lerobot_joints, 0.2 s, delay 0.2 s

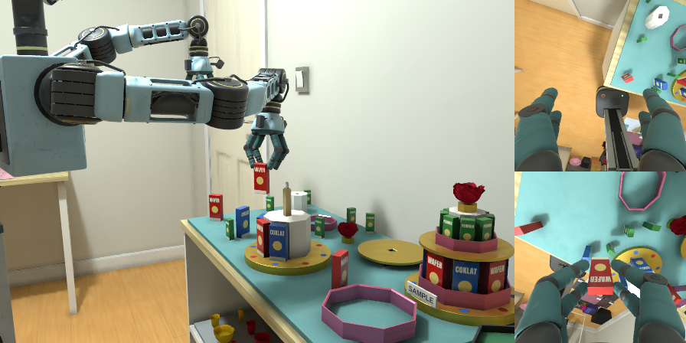R joints 83 19 -71 58 78 -111 107, 560 -164 205, -18 -7 -98, 34 -94 0, 28, tips 19 -22 131, 19 22 131, -19 25 132, -19 -25 132. L joints 124 19 -116 55 -56 98 -58, 569 165 370, 0 0 -100, 0 -100 0, 112, tips 19 66 131, 19 -66 131, -19 -66 131, -19 66 131. Torso joints 667. Base. Camera -187 -1073 398, 61 77 -18, 78 -62 -2
{"right_j1.pos": 83.3, "right_j2.pos": 19.5, "right_j3.pos": -70.8, "right_j4.pos": 57.7, "right_j5.pos": 78.3, "right_j6.pos": -111.3, "right_j7.pos": 106.6, "right_grip.pos": 25, "right_thumb_x.pos": 18.6, "right_thumb_y.pos": -22.1, "right_thumb_z.pos": 131.2, "right_index_x.pos": 18.6, "right_index_y.pos": 22.3, "right_index_z.pos": 131.0, "right_middle_x.pos": -18.6, "right_middle_y.pos": 25.3, "right_middle_z.pos": 131.9, "right_ring_x.pos": -18.6, "right_ring_y.pos": -24.7, "right_ring_z.pos": 131.9, "left_j1.pos": 124.2, "left_j2.pos": 18.9, "left_j3.pos": -115.8, "left_j4.pos": 55.4, "left_j5.pos": -56.3, "left_j6.pos": 98.0, "left_j7.pos": -58.4, "left_grip.pos": 100, "left_thumb_x.pos": 18.6, "left_thumb_y.pos": 66.1, "left_thumb_z.pos": 131.0, "left_index_x.pos": 18.6, "left_index_y.pos": -66.1, "left_index_z.pos": 131.0, "left_middle_x.pos": -18.6, "left_middle_y.pos": -66.1, "left_middle_z.pos": 131.0, "left_ring_x.pos": -18.6, "left_ring_y.pos": 66.1, "left_ring_z.pos": 131.0, "t1.pos": 667.2, "forward.pos": 0.0, "left.pos": 0.0, "turn_left.pos": 0.0}

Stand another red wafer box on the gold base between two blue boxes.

{"right_j1.pos": 92.9, "right_j2.pos": 34.5, "right_j3.pos": -86.9, "right_j4.pos": 79.2, "right_j5.pos": 88.6, "right_j6.pos": -106.4, "right_j7.pos": 77.1, "right_grip.pos": 25, "right_thumb_x.pos": 18.6, "right_thumb_y.pos": -22.4, "right_thumb_z.pos": 131.3, "right_index_x.pos": 18.6, "right_index_y.pos": 22.1, "right_index_z.pos": 130.6, "right_middle_x.pos": -18.6, "right_middle_y.pos": 17.3, "right_middle_z.pos": 129.9, "right_ring_x.pos": -18.6, "right_ring_y.pos": -16.6, "right_ring_z.pos": 130.0, "left_j1.pos": 124.3, "left_j2.pos": 18.6, "left_j3.pos": -116.2, "left_j4.pos": 55.1, "left_j5.pos": -56.0, "left_j6.pos": 98.0, "left_j7.pos": -58.6, "left_grip.pos": 100, "left_thumb_x.pos": 18.6, "left_thumb_y.pos": 66.1, "left_thumb_z.pos": 131.0, "left_index_x.pos": 18.6, "left_index_y.pos": -66.1, "left_index_z.pos": 131.0, "left_middle_x.pos": -18.6, "left_middle_y.pos": -66.1, "left_middle_z.pos": 131.0, "left_ring_x.pos": -18.6, "left_ring_y.pos": 66.1, "left_ring_z.pos": 131.0, "t1.pos": 666.2, "forward.pos": -0.1, "left.pos": 0.1, "turn_left.pos": 0.0}
